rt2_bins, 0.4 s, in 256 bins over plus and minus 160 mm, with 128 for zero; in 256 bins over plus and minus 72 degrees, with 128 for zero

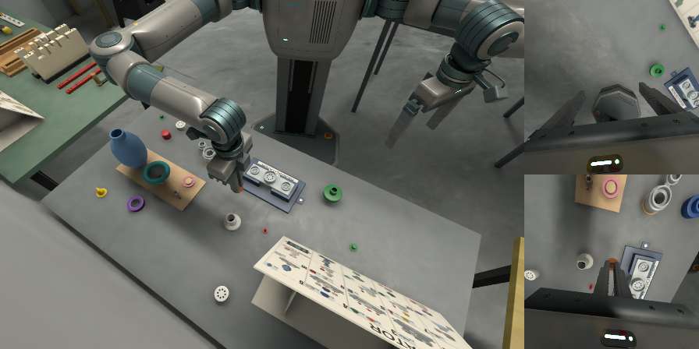R 618 -133 89, 1 -1 -100, -95 30 -1, 10. L 459 302 212, 0 0 -100, 59 -81 0, 128. Base. Camera 939 13 713, -50 -11 -86, -18 98 -2

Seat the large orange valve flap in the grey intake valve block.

0 92 175 134 128 128 132 254 128 128 128 128 128 128 0 128 128 128
